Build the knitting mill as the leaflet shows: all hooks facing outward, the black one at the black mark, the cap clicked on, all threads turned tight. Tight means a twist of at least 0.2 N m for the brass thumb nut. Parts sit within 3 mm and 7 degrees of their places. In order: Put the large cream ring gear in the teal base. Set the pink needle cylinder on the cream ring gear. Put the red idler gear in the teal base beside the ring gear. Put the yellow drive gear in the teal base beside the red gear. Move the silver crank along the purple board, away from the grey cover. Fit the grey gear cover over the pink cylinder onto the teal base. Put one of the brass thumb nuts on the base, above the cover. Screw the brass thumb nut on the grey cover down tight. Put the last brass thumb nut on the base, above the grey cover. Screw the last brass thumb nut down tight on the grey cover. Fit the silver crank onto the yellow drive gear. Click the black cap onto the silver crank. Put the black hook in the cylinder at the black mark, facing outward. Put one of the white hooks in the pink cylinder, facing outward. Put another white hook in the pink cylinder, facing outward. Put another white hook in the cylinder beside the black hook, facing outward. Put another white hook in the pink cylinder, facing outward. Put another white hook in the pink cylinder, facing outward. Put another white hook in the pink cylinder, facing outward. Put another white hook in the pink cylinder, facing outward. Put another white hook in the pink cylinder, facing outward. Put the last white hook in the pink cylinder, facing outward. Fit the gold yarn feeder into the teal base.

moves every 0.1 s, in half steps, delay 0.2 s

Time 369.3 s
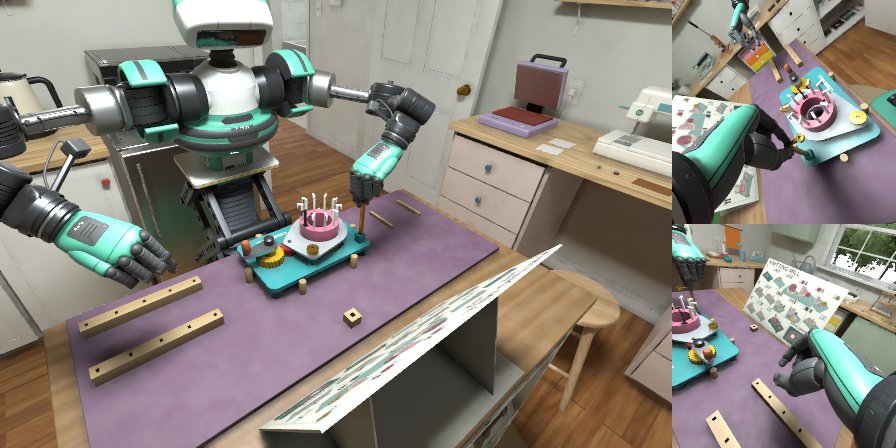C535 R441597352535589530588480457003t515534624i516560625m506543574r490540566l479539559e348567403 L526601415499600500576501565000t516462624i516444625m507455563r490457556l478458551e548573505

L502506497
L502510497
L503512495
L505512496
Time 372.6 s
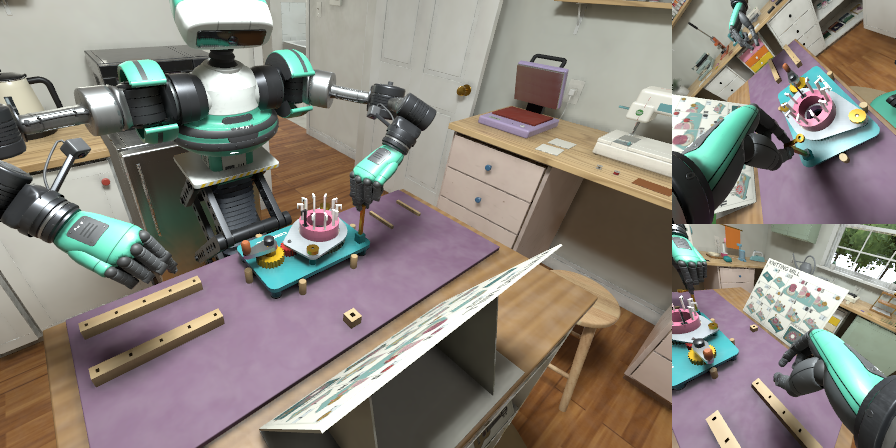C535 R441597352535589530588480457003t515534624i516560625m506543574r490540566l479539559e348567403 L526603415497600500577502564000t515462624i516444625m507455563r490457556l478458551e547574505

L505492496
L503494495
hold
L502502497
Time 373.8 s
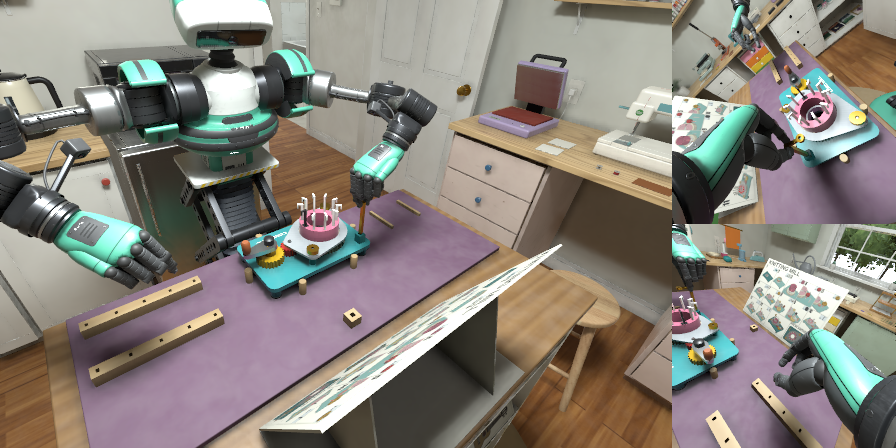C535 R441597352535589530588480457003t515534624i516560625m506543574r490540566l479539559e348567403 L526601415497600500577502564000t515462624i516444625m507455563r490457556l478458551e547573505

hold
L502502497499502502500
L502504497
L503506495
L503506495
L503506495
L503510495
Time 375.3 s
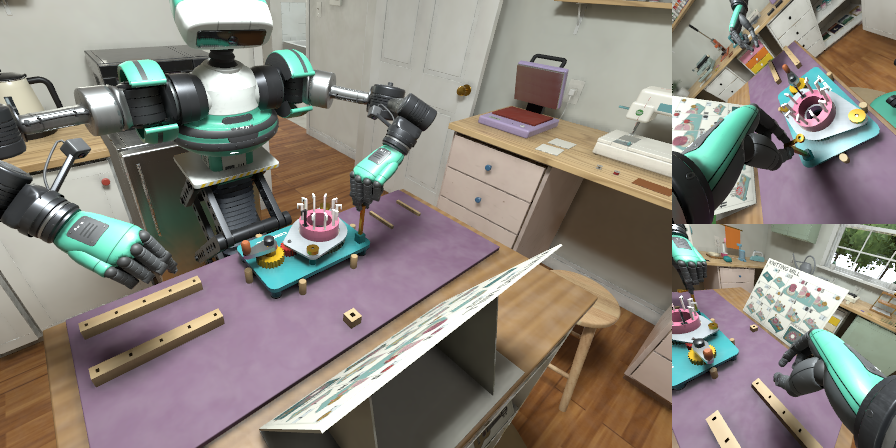C535 R441597352535589530588480457003t515534624i516560625m506543574r490540566l479539559e348567403 L526603415497600499577503564000t515462624i516444625m507455563r490457556l478458551e547575505

L503520495
L505520496
L505518496
L503512495
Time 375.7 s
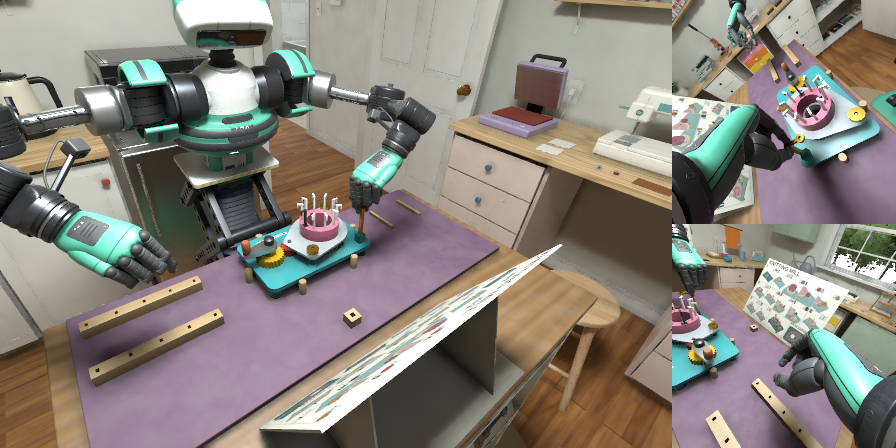C535 R441597352535589530588480457003t515534624i516560625m506543574r490540566l479539559e348567403 L526605415497600499577503564000t515462624i516444625m507455563r490457556l478458551e547575506

L503508495
hold
hold
Lt501494498i501505498
Lt500501500i500501500
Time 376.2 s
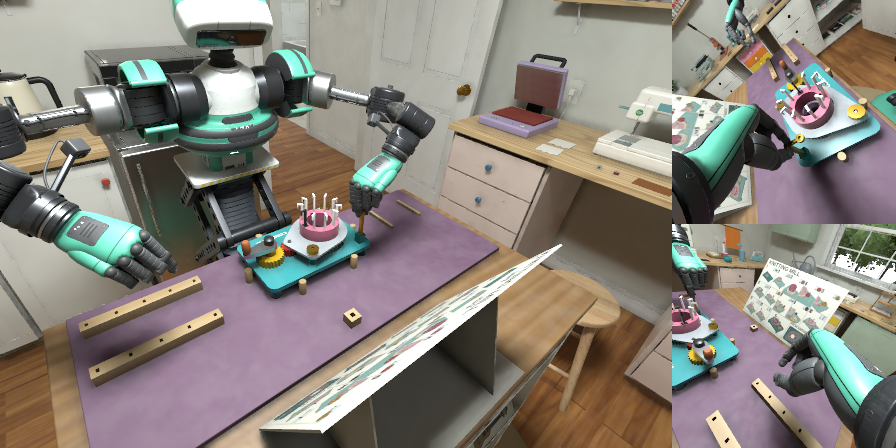C535 R441597352535589530588480457003t515534624i516560625m506543574r490540566l479539559e348567403 L526607415497600499577503564000t515462624i516444625m507455563r490457556l478458551e547577506

Li500499500
Lt500502500i500498500
Lt500502500i500498500
Lt500503500i499497500
Lt500505500i499495500m500501504r500502503l501502502
Lr500503504l500501503
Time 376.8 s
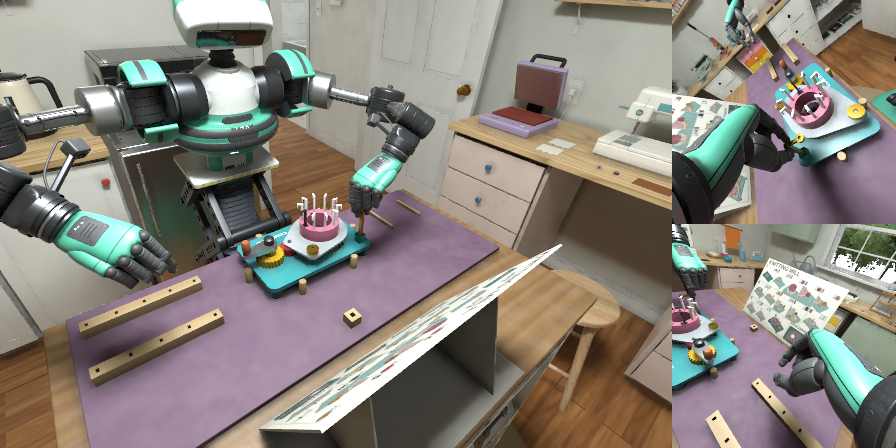C535 R441597352535589530588480457003t515534624i516560625m506543574r490540566l479539559e348567403 L526607415497600499577503564002t515465624i516442625m507455563r490457556l478458551e547577506

Lm500501508r500502507l501502506
Lm500500505l500501503
L502496497m500499504r500501503l501502504
L502486497m500500502r500500502l501501503e510480524
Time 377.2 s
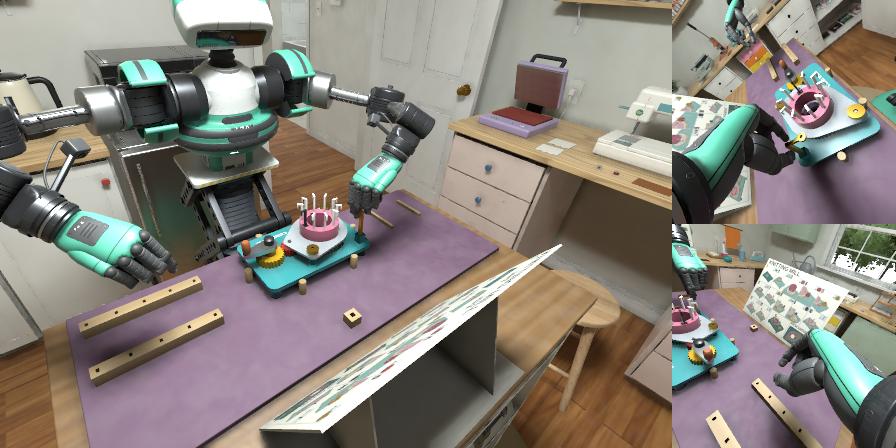C535 R441597352535589530588480457003t515534624i516560625m506543574r490540566l479539559e348567403 L526607415497600499577503564008t515469624i516437625m507456569r490460561l478460555e547577506

L509472501502494501500m500500502r500500502
L520464509502484504500r500500502l500500502
L536466522504472512500m500500502r500500502
L551478535504458519500
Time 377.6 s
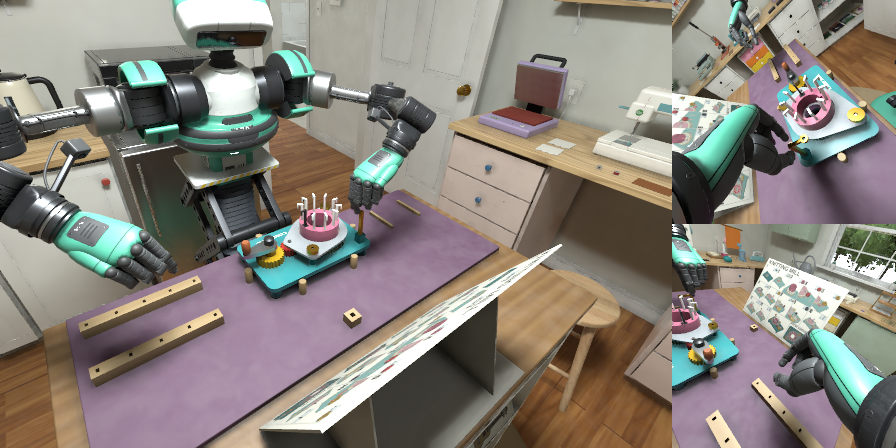C535 R441597352535589530588480457003t515534624i516560625m506543574r490540566l479539559e348567403 L526603416497600500575503566008t515470624i516437625m507456572r490460565l479461559e548575506

L564490544505446525500
L571494551504440527500m499500501
L572496554500438529500
L574496555497438529500e498490637
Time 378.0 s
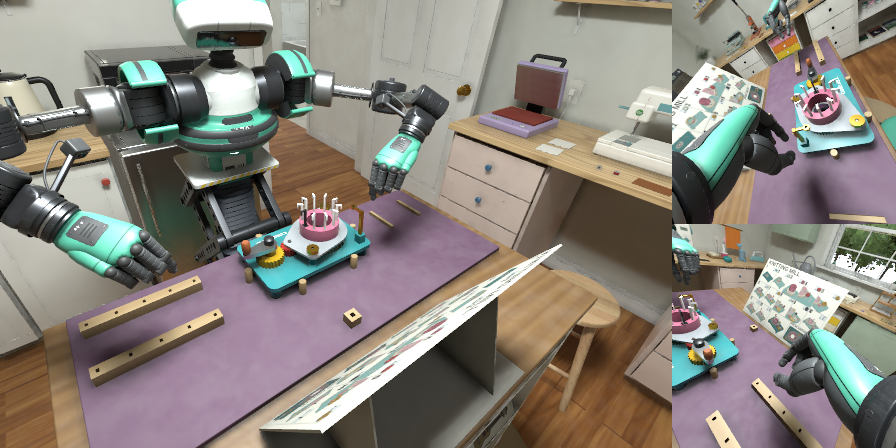C535 R441597352535589530588480457003t515534624i516560625m506543574r490540566l479539559e348567403 L536599424483599499551509586008t515470624i516437625m507456573r490460566l479461559e551574517

L570496553495440528500
L564496551493444524500
L554502545493452522500
L547500534491460516500
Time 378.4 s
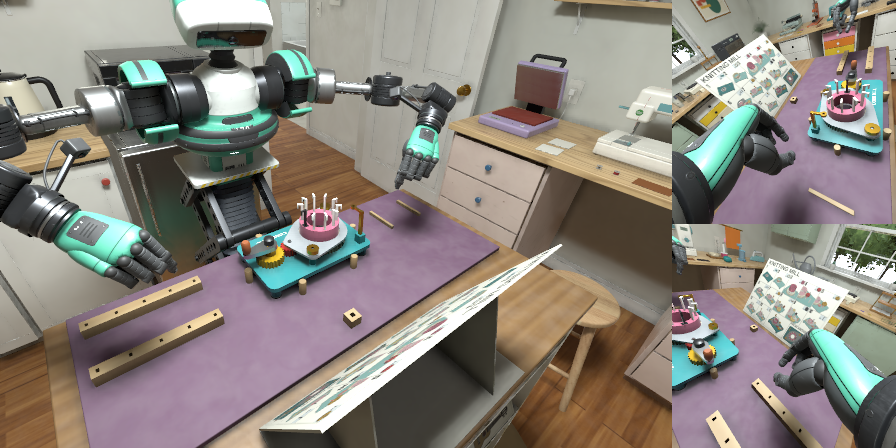C535 R441597352535589530588480457003t515534624i516560625m506543574r490540566l479539559e348567403 L549597435468594486508518598008t515470624i516437625m506456574r490460566l479461559e551574538

L535500524492472512500
L523502516495482507500
L514502507498490503500
hold
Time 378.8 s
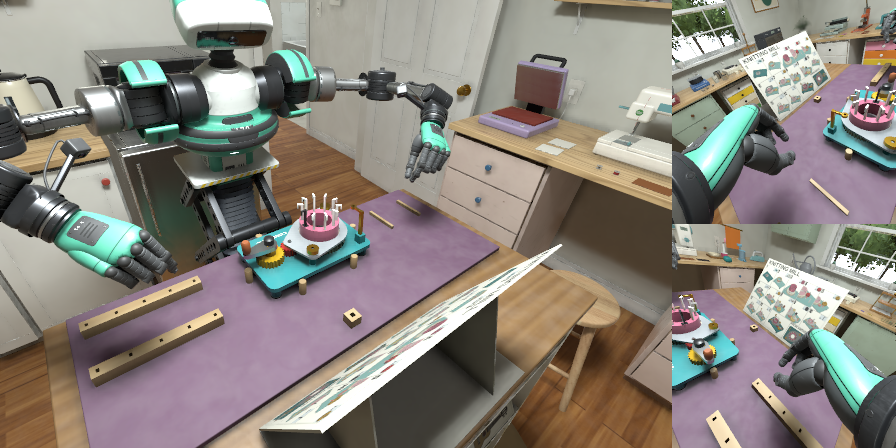C535 R441597352535589530588480457003t515534624i516560625m506543574r490540566l479539559e348567403 L556596442464589472481523596008t515470624i516437625m506456574r490460566l479461559e548573553

hold
hold
hold
hold
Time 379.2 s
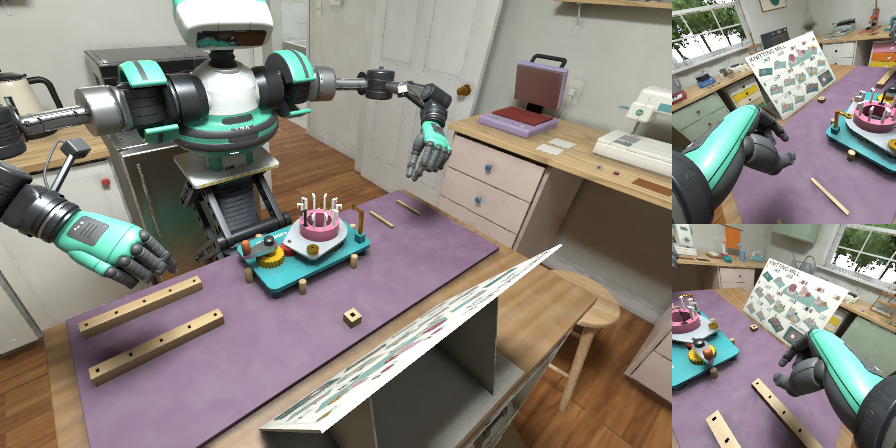C535 R441597352535589530588480457003t515534624i516560625m506543574r490540566l479539559e348567403 L557596443464588470478523595008t515470624i516437625m506456574r490460566l479461559e547573555

hold
hold
hold
hold
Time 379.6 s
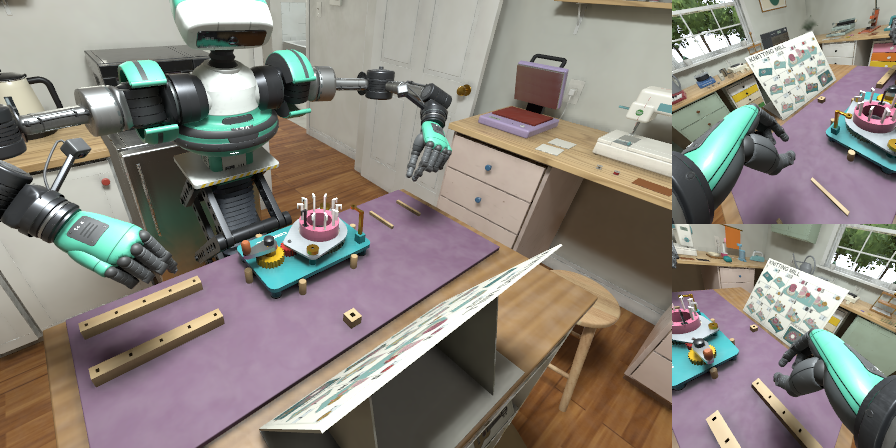C535 R441597352535589530588480457003t515534624i516560625m506543574r490540566l479539559e348567403 L557596443464588470478523595008t515470624i516437625m506456574r490460566l479461559e547573555

hold
hold
hold
hold
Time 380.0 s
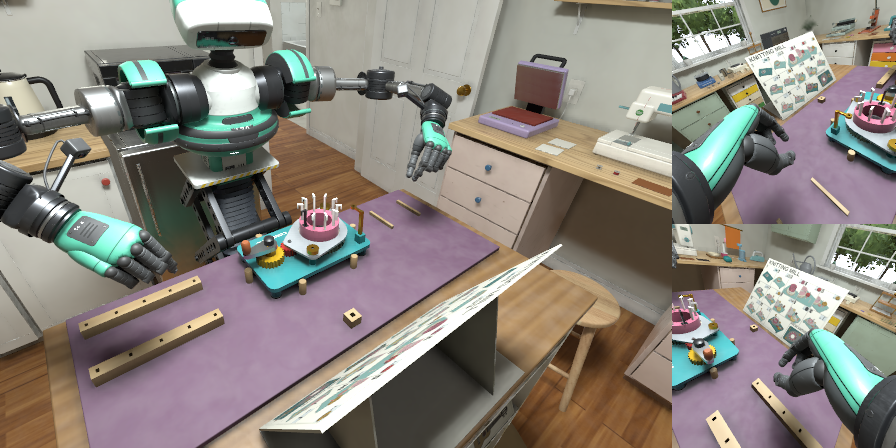C535 R441597352535589530588480457003t515534624i516560625m506543574r490540566l479539559e348567403 L557596443464588470478523595008t515470624i516437625m506456574r490460566l479461559e547573555

done
